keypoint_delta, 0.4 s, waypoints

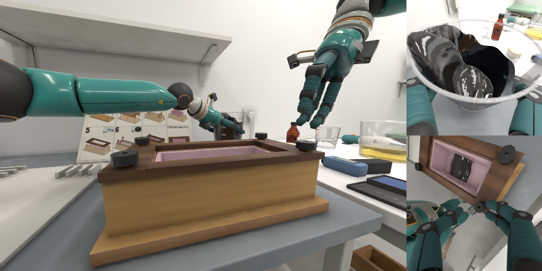R 187 -4 246, -46 88 -16, 64 45 62, 40, tips 0 -29 146, 12 29 146, -12 28 146. L 89 56 518, 64 44 62, 69 1 -72, 106, tips 0 64 145, 12 -60 146, -12 -57 146. Base. Head 7 9. Camera 172, 0 15 99, 100 0 0

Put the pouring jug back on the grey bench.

R500500500497498497503502502t500499500i500500500m500500500 L500539498490500512511500490t500480502i500518501m500515501 B500500500 E499500
